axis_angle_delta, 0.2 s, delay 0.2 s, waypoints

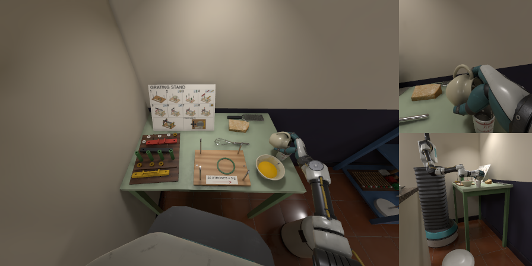R 604 -301 973, 58 62 -53, 80 -32 50, 80, tips 16 -1 124, 20 94 125, 4 96 125, -13 90 121, -27 92 108. Base. Head 14 49. Camera 68 14 1549, 64 17 -75, 25 -97 0

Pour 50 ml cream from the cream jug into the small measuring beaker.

position: 0.0 -0.1 0.2; rotation: 0.90 -0.43 0.03 1.8; gripper: 6.6; thumb: 0.1 4.3 -0.5; index: -0.1 -2.4 0.0; middle: 0.2 -1.3 0.0; ring: 0.1 -0.5 0.0; little: -0.1 0.1 -0.1
base: 0.0 0.0 0.0
head: -0.2 0.1
